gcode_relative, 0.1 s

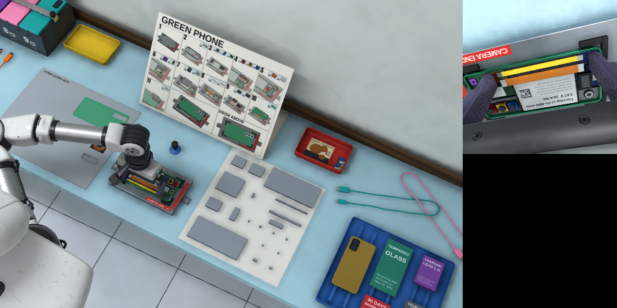R 609 -38 31, -1 -1 -100, -1 100 -1, 109. Base. Camera -40 -593 1627, 46 21 -86, 47 -88 4

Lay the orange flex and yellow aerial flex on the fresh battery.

G91 G1 X0.0 Y0.0 Z1.0 A0.0 B0.0 C0.0 S110.0
